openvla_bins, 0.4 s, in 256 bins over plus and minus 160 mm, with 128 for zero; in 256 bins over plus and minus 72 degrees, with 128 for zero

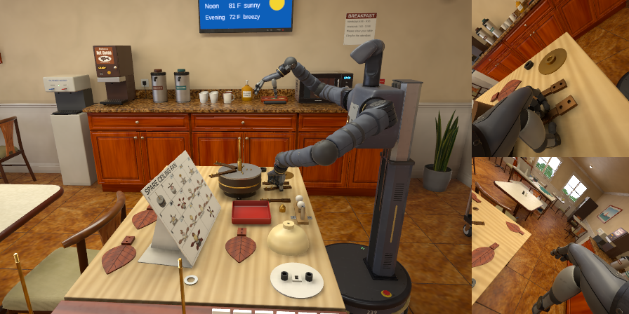R 178 -367 1913, -16 93 32, -99 -17 1, 96, tips 15 -12 123, 21 106 124, 4 106 125, -13 107 122, -28 104 102. L 216 164 1645, 1 95 32, 15 31 -94, 16, tips 17 -25 106, 17 -69 107, 6 -44 74, -10 -40 66, -21 -39 60. Base. Camera 1437, -1 -95 -32

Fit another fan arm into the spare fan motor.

128 128 128 128 128 128 255 128 128 128 128 128 128 128 128 128 128 128 128 128 128 128 128 128 128 128 128 128 19 128 126 128 129 133 128 128 128 128 128 128 128 128 128 128 128 128 128
